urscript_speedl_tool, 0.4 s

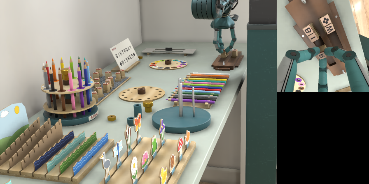R 338 461 1929, 4 100 -2, 21 -3 -98, 15, tips 0 -16 152, 11 6 152, -15 9 152. Base. Camera 515, -2 31 95, 100 6 0

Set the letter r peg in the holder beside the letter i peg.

speedl(in_tool([-0.005, -0.005, 0.009, 0.00, 0.00, 0.00]), a=5)
rq_move(255)
set_thumb([0.000, 0.000, 0.000])
set_index([0.000, 0.000, 0.000])
set_middle([0.000, 0.000, 0.000])
set_base([0.000, 0.000, 0.000])
